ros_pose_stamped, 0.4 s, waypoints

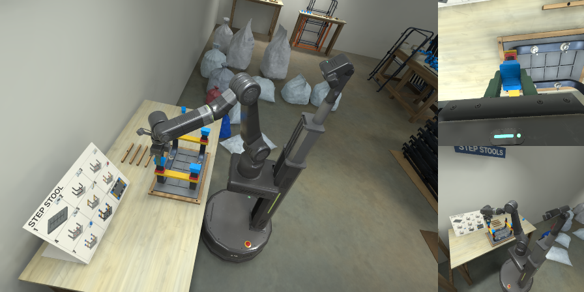R 532 225 238, 0 0 -100, -1 -100 0, 33. Base. Camera 295 918 1047, -2 -73 -68, -98 -12 16
pose: {position: {x: 0.5316, y: 0.2249, z: 0.2378}, orientation: {x: 1.000, y: -0.007, z: 0.002, w: 0.000}}
gripper: {position: 0.0327}
base: {forward: 0.0000, left: 0.0000, turn_left: 0.000}

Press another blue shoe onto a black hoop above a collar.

pose: {position: {x: 0.5317, y: 0.2248, z: 0.2398}, orientation: {x: 1.000, y: -0.004, z: 0.000, w: -0.001}}
gripper: {position: 0.0557}
base: {forward: 0.0000, left: 0.0001, turn_left: 0.000}
